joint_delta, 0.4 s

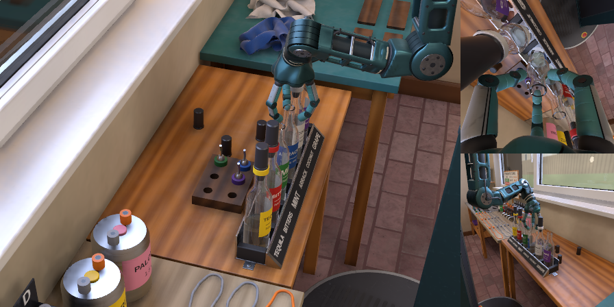R joints -30 -12 118 -41 -99 -104, 316 55 205, 0 0 -100, -57 82 0, 42, tips 0 -29 152, 25 15 152, -26 15 152. Torso joints 825. Base. Camera -208 1405 1174, 36 -71 -60, -88 -46 3

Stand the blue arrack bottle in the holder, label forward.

R500499498500502501492t500504500i496498500m504498500 B500500500
